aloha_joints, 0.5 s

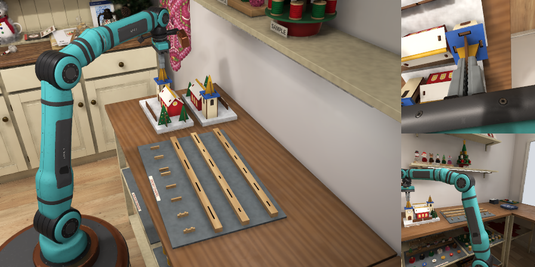R joints -19 11 79 -1 89 35, 737 233 210, 1 -1 -100, 28 96 0, 3. Base. Camera -140 -1181 893, 51 66 -54, 78 -62 -2
[-0.334, 0.197, 1.377, -0.010, 1.553, 0.614, 0.03, 0.000, 0.000, 0.000]

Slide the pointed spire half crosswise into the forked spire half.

[-0.332, 0.195, 1.380, -0.005, 1.547, 0.612, 0.15, 0.000, 0.000, 0.000]
